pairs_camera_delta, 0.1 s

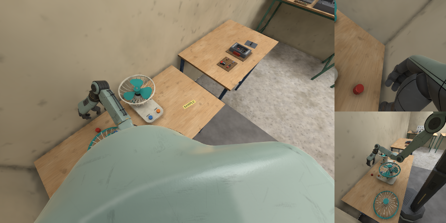R -489 19 836, -15 37 91, -89 36 -30, 36, tips 20 30 148, 30 85 149, 8 85 149, -14 48 79. Base. Camera 915, 0 -46 -89

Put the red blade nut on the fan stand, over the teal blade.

position x=-20 y=+44 z=+19 rotation rx=-3.0 ry=+2.1 rz=-6.7 grip=+5 thumb thumb_x=-1 thumb_y=-5 thumb_z=+1 index index_x=+0 index_y=+1 index_z=+1 middle middle_x=+0 middle_y=+1 middle_z=+1 ring ring_x=+0 ring_y=+0 ring_z=+0 | base forward=+0 left=+0 turn_left=+0.0
